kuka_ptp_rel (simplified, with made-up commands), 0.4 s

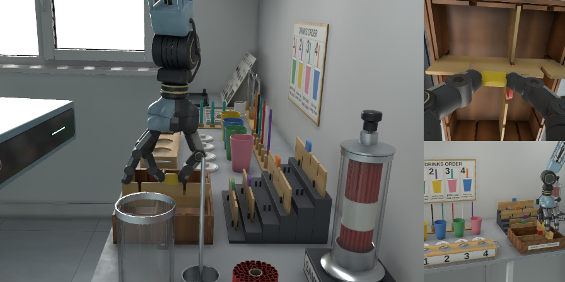R joints -25 30 26 135 -33 22 -109, 349 331 970, -3 -1 -100, -99 -15 3, 26, tips 0 -26 175, 30 96 176, 0 23 177, -30 96 176. Torso joints 612. Camera 531 -607 1323, -9 96 -28, 99 11 3

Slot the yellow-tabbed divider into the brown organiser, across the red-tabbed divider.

PTP_REL {A1 -3.32, A2 2.85, A3 -3.81, A4 -0.14, A5 -3.08, A6 -3.19, A7 2.86}
GRIP(10.7)
